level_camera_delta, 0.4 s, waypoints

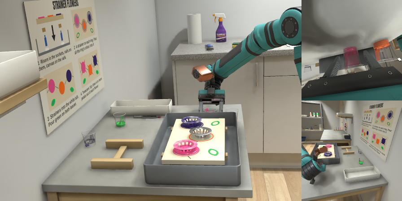R 207 519 1448, -21 55 -81, 97 0 -25, 70. Camera 550, -2 29 96, 100 8 0

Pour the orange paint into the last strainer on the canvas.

R500476500500500500500
